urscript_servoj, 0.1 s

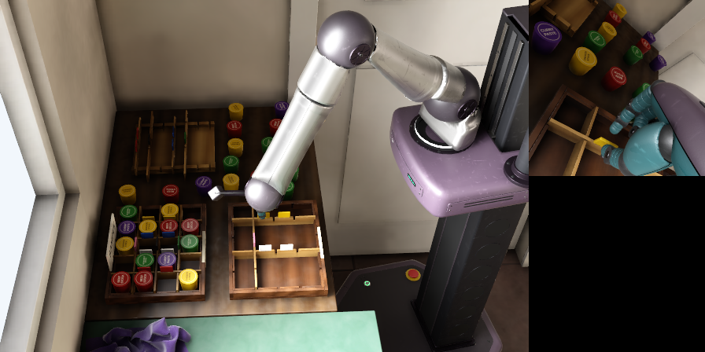R joints -14 51 0 102 138 -58 -30, 454 -27 67, -6 -7 -100, -24 -97 8, 6, tips 15 32 125, 16 62 126, 7 44 72, -10 40 65, -21 39 59. Torso joints 764. Base. Camera 687 1018 1287, -15 -68 -72, -98 22 0
servoj([-0.2381, 0.8926, -0.0044, 1.7872, 2.4068, -1.0196, -0.5264])
rq_move(238)
set_thumb([0.015, 0.032, 0.125])
set_index([0.016, 0.062, 0.126])
set_middle([0.007, 0.044, 0.072])
set_ring([-0.010, 0.040, 0.065])
set_little([-0.021, 0.039, 0.059])
set_torso([0.764])
set_base([0.000, 0.000, 0.0000])

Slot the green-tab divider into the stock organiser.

servoj([-0.2175, 0.8333, -0.0154, 1.8242, 2.3432, -0.9944, -0.5831])
rq_move(239)
set_middle([0.006, 0.044, 0.073])
set_ring([-0.010, 0.040, 0.066])
set_base([0.000, 0.000, 0.0001])
